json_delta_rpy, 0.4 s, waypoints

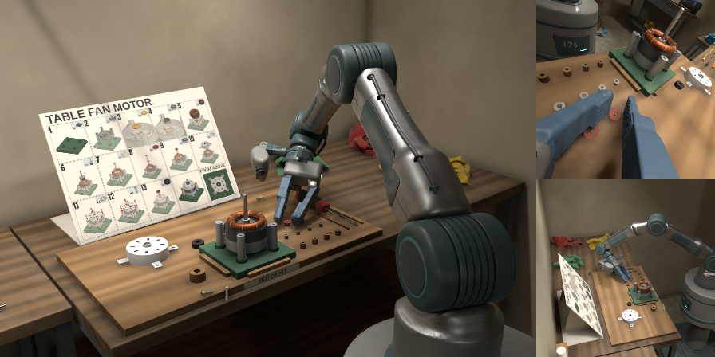R 551 -74 39, -48 66 -57, 75 65 11, 21. Base. Camera -441 611 579, 78 -51 -35, -56 -83 -2

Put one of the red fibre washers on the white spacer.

{"arm": {"position": {"x": -0.6, "y": 0.0, "z": -4.2}, "rotation": {"roll": -0.1, "pitch": -0.1, "yaw": 0.0}}, "base": {"forward": -0.1, "left": -0.1, "turn_left": 0.0}}
